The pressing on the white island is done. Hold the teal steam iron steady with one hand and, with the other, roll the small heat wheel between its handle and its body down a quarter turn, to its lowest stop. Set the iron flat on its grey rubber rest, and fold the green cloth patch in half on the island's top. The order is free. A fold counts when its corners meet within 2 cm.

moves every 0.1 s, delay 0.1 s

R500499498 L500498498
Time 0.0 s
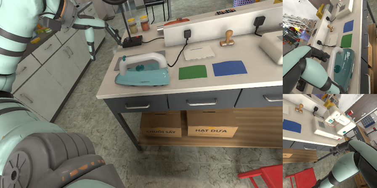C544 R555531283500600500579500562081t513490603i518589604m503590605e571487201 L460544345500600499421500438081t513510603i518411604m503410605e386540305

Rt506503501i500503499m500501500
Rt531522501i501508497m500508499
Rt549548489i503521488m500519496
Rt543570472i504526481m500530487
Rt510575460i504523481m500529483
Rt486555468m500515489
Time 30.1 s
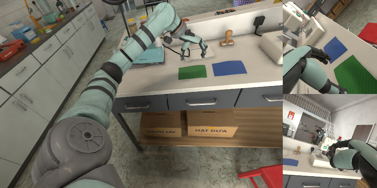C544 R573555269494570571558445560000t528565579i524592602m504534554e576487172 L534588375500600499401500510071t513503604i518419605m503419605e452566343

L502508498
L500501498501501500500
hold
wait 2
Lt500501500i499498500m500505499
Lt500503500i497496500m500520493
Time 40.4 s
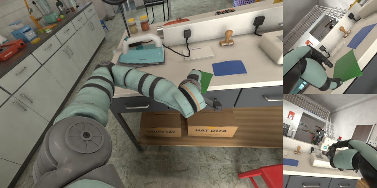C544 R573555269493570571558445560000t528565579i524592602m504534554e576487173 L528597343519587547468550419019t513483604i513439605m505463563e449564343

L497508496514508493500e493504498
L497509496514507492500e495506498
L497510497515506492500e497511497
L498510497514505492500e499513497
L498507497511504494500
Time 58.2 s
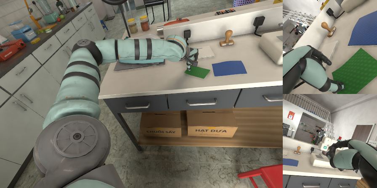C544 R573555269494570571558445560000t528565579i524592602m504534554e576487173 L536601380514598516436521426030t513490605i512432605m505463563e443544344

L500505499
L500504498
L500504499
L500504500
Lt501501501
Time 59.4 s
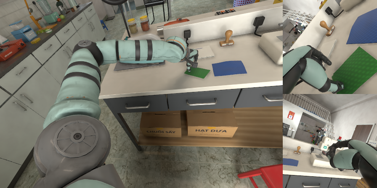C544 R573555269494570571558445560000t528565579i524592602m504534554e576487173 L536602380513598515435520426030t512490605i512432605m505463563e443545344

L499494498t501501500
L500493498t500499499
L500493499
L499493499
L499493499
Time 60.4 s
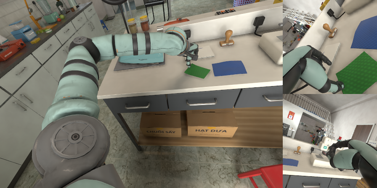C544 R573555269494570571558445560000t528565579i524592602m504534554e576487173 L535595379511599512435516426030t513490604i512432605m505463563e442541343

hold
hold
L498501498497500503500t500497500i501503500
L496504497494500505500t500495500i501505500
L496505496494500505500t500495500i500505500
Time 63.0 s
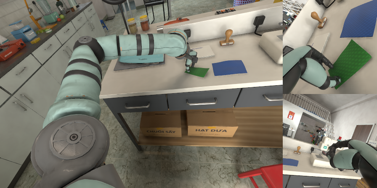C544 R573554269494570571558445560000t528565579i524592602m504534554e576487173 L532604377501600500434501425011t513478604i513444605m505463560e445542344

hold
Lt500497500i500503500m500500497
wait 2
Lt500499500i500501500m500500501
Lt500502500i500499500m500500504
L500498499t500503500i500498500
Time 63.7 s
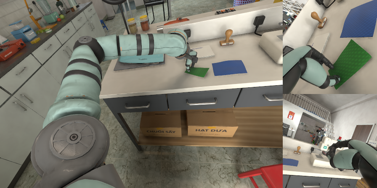C544 R573554269494570571558445560000t528565579i524592602m504534554e576487173 L532604377501600500434501425009t513476604i513444605m505463556e445542344

L500496499t500504500i500497500m500499503
L499494499i499498500m500500502
L499493498m500500502
L500493498
L500493499
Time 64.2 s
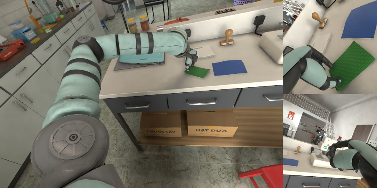C544 R573554269494570571558445560000t528565579i524592602m504534554e576487172 L532602377501600500434501425015t513480604i513442605m506463561e445541344

hold
hold
hold
L498494496502500499500t500507500i500493500
L496489494504500497500t500510500i500490500
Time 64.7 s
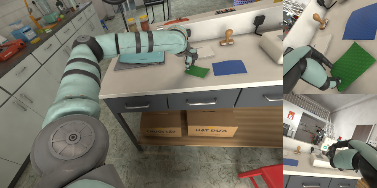C544 R573554269494570571558445560000t528565579i524592602m504534554e576487172 L532601377501600501434501425015t513480604i512441605m506463562e445541344

L495487494505500496500
L496487494505500496500
L496488495504500496500
L496489495503500497500
L498493496
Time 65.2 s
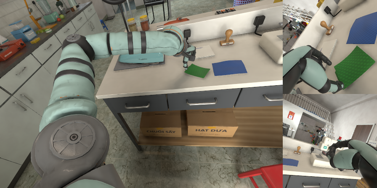C544 R573554269494570571558445560000t528565579i524592602m504534554e576487172 L530595375508599509435512425029t513489604i512432605m506463562e439538342

hold
L500498499
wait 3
L499498499501500500500
L499498500
hold
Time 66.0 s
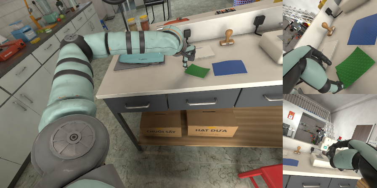C544 R573554269494570571558445560000t528565579i524592602m504534554e576487172 L530594374509599510435514425029t513490604i512432605m506463562e438538342

L500498499
hold
hold
L501498499500504500500t500505500i500495500
L502499499500508500500
L502499499500512501500
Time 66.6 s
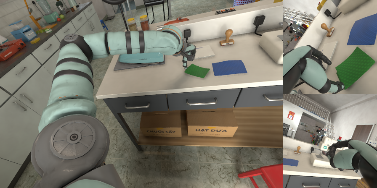C544 R573554269494570571558445560000t528565579i524592602m504534554e576487172 L530594375509599510432514428033t513492604i512429605m506463562e438538342

L503499499500516502500i500498500
L504499499500517502500
L504499499500517501500
L504499500500517501500
L504499500500518502500
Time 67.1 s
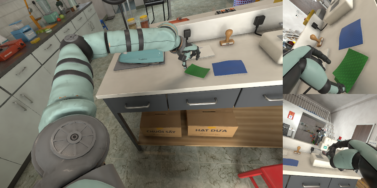C544 R573554269494570571558445560000t528565579i524592602m504534554e576487172 L533594375509599507413511452037t513494604i512427605m506463562e438538342

L504499499500518502500
L504499499500517501500
L504499499500517501500
L505499499500518502500
L504500499500518502500
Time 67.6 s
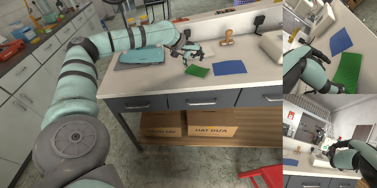C544 R573554269494570571558445560000t528565579i524592602m504534554e576487172 L535595375508600504402508483037t513494604i512427605m506463562e441541343

L504499499500518502500
L504499499500518502500
L505499499500517501500e520508503
L505499499500517501500
L504499499500518501500
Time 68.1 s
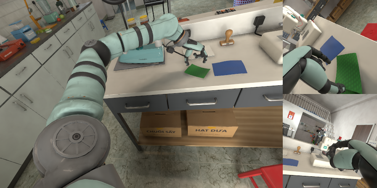C544 R573555269494570571558445560000t528565579i524592602m504534554e576487172 L538596375506600501402505517037t513494604i512427605m506463562e449546345

L504499499500518502500
L504499499501517502500
L504499499501517502500
L505499499500517502500
L504499499500516502500
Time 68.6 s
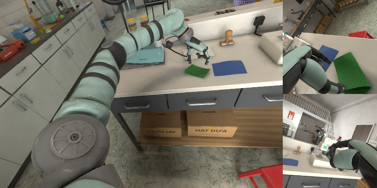C544 R573555269494570571558445560000t528565579i524592602m504534554e576487172 L540596375503600500413503550037t513494604i512427605m506463562e461550345

L503500498500514502500e530510495
L502501498500510501500
L501504498501506501500
L501506499
L500508499e509510497
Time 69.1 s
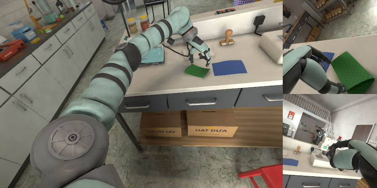C544 R573554269494570571558445560000t528565579i524592602m504534554e576487172 L541598375501600499425501566037t513494604i512427605m506463562e472554343

L499507498e507511497
L499506498e506509497
L499505498e506507499
L500504498e505504499
L499504498500500500500
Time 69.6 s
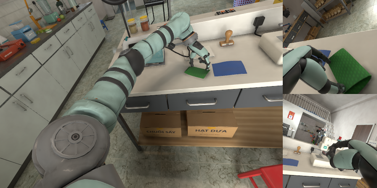C544 R573555269494570571558445560000t528565579i524592602m504534554e576487173 L542603375501600499425501566037t513494604i512427605m506463562e474558342

L499503498
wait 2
L499500499
Lt500495501i500504501
Lt500496500i500503500
Lt501492500i501507500m500500498
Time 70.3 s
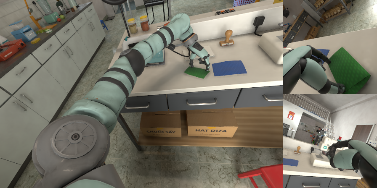C544 R573555269494570571558445560000t528565579i524592602m504534554e576487173 L542604376501600500425501566037t512494604i512427605m506463562e474559342

Lm500500497
Lt501493500i501505500
Lt500493500i500505500m500500497
hold
Lt500494500i500505500m500500497
Li500503500
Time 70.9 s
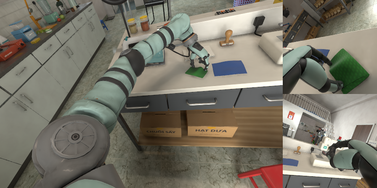C544 R573555269494570571558445560000t528565579i524592602m504534554e576487173 L542604376501600500425501566026t513488604i513434605m506463558e475559342

Lm499500500
Lm500500501
L499499499t500497500m500500502
Lm500500502
L500499498t500497500m500500502
hold
Li500502500
L499498498t500497500
hold
Lt500497500i500502500
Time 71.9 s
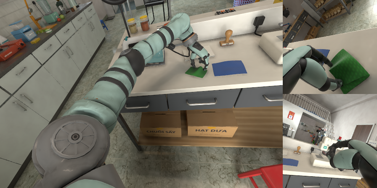C544 R573555269494570571558445560000t528565579i524592602m504534554e576487172 L542604376500600499425501566021t513484605i513438605m505463559e474559342

hold
R499499499 Lt500497500
Lt500498500m500500501
Lt500502500i500497500m500500502
Lt500507500i500493500m500500503
Lt500509500i500492500
Lt500508500
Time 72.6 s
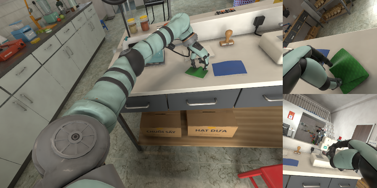C544 R573555269494570571558445560000t528565579i524592602m504534554e576487173 L542603376501600499425501566022t513484605i513436605m505463561e474559342

Lt500507500
hold
hold
Lt500502499
L499497498t500501499
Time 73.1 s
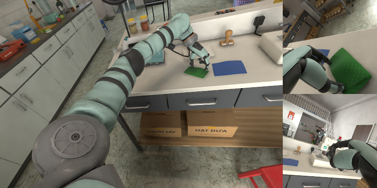C544 R573555269494570571558445560000t528565579i524592602m504534554e576487173 L542604376501600499425501566033t513493605i513431605m505463562e474559342

L499496498t500498500i500503500
L500494498t500493500i500506499m500500498
L500493498m500500497
L499493498t500499500i500497500m500500501
L499494498t500502500
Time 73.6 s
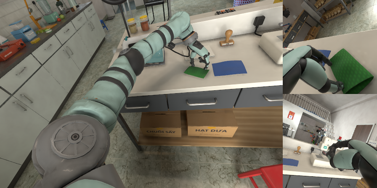C544 R573555269494570571558445560000t528565579i524592602m504534554e576487173 L542602375501600499425501566027t513489604i513436605m505463561e474558342

Lm500500502
hold
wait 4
L499498497
hold
hold
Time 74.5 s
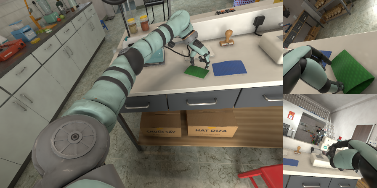C544 R573555269494570571558445560000t528565579i524592602m504534554e576487173 L542601375501600499425501566031t512490604i513431605m505463562e474558342

hold
L499492498
L499486498
L499484498
L499485498
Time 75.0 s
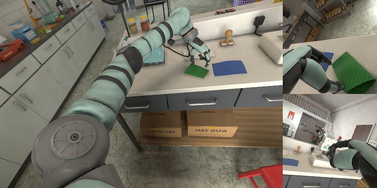C544 R573555269494570571558445560000t528565579i524592602m504534554e576487173 L542598375501600499425501566031t512490604i513431605m505463562e473556343

L499485499
L500486499
L500491498
hold
L499498498
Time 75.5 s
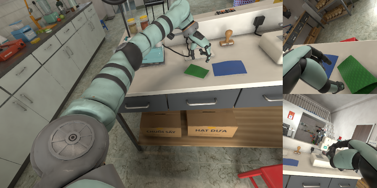C544 R573555269494570571558445560000t528565579i524592602m504534554e576487173 L542592375501600499425501566031t512490604i513431605m505463562e474553343

hold
Lt500496500i500503500
L498500498500504500500t500494500i500508500
L496502498500508500500i500505500
L494504498500512500500t500496500i500505500
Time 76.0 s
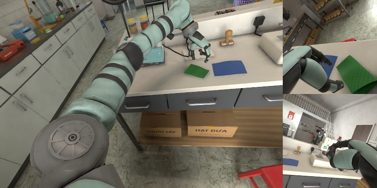C544 R573555269494570571558445560000t528565579i524592602m504534554e576487173 L541593375501600499428501569025t512487604i513435605m505463562e474553343

L493505498501515500500t500496500i500505500e522504493
L493506497501515500500e526505492
L493506497500514501500t500496500e529499490
L494505497500511501500i500504500m500500499e526495490
L496505497501507501500t500499500i500501500m499500500
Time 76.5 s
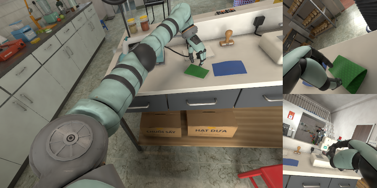C544 R572555269494570571558445560000t528565579i524592602m504534554e576487173 L538597375501600499449502586016t513481604i513441605m505463562e486554339

L497507497t500498500i500503500m500501500
L498508496t500499500i500499500m500500501
L498508497
L498506497500500500500
L498503496t500501500
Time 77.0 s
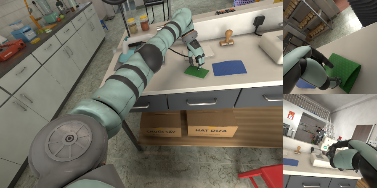C544 R573555269494570571558445560000t528565579i524592602m504534554e576487173 L537602376500600499452501588015t513480604i513442605m505464563e489555337

L499503496
L498503497
L498502496
L498501496
hold
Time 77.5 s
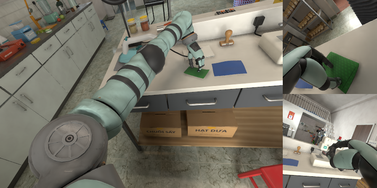C544 R573555269494570571558445560000t528565579i524592602m504534554e576487173 L538604376500600499452501588016t513481604i513442605m505463563e490555337

Lt500499500
Lt501497500i500502500
Lt500495500i500504500
hold
Lt500499500i500501500
Lt501495499i501505499m500500498
Lt501494499i501506499m500500497
hold
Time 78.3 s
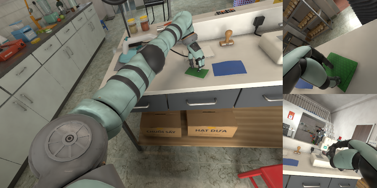C544 R573555269494570571558445560000t528565579i524592602m504534554e576487173 L538604376500600499452501588012t512478604i513443605m505463562e490556337

Lm500500497
Li500504499m500500497
Lt500497499
Li500504499m500500498
Lm500500498
hold
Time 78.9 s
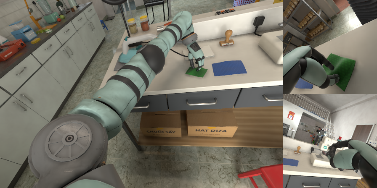C544 R573555269494570571558445560000t528565579i524592602m504534554e576487173 L538604376500600499452501588005t513474603i513448604m505463557e490556337

L498498497
hold
hold
Lt500498500
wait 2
Lt500501500i500499500m500500502
Lt500504501i500496501
L498497497t500505501i500495501m500500506
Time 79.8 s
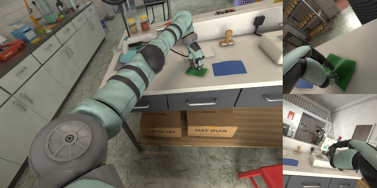C544 R573555269494570571558445560000t528565579i524592602m504534554e576487173 L538604375500600499452501588004t513473603i513449604m505463557e490556337

L498495497i499495501
L498493497t499503501
L498492496
L498492496
L498491496i500501500
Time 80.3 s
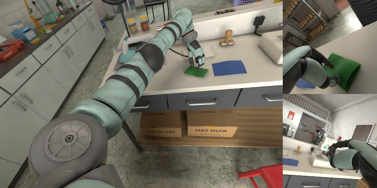C544 R572555269494570571558445560000t528565579i524592602m504534554e576487173 L537601376500600499452501588012t512478605i512443605m505463562e490555337

L498487496
L498483497
L498481497
L498484496
L499490496
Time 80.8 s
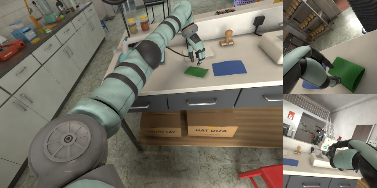C544 R572555269494570571558445560000t528565579i524592602m504534554e576487173 L537593376500600499452500588012t512478605i513444605m505463562e488552338

hold
hold
hold
hold
L498488494t500502500i500497500
L497476491t500508500i500491500
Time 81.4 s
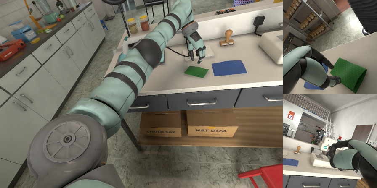C544 R572555269494570571558445560000t528565579i524592602m504534554e576487173 L538593376500600499452501588012t512478605i513444605m505463562e488551338

L497469487t500513500i500486500
L497468484500499499500t501517500i500484500
L498473481500495500500
L499479478499490500500t500507499
L499484475499486499500
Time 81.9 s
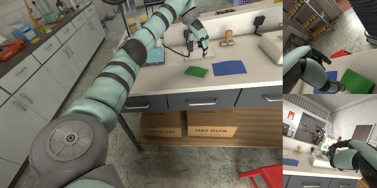C544 R573555269493570571558445560000t528565579i524592602m504534554e576487173 L537579369500600501449499586037t513494605i513427606m505463562e476551342

L499486472499484499500i500499500
L499487471499483500500
L500487470499483500500
L501487469499483499500
L500487470499483499500
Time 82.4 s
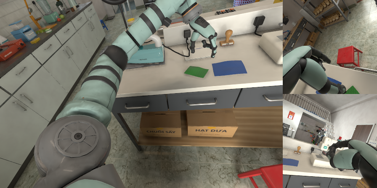C544 R573555269493570571558445560000t528565579i524592602m504534554e576487173 L537571354499600501426499567040t512497604i513425606m505463562e459553345

L500487470499484499500
L500487470499484499500
L500487472499484500500
L501488474499486500500
L501491480500489499500
